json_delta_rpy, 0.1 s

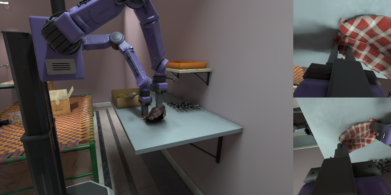R 479 -189 936, -1 1 -100, 0 100 1, 3. L 460 -23 826, 0 0 -100, 1 -100 0, 27. Base. Camera 129 -902 1191, 35 90 -26, 93 -37 -1

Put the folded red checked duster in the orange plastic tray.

{"right": {"grip": 0.04}, "left": {"position": {"x": 0.5, "y": -0.5, "z": -0.2}, "grip": 0.22}}
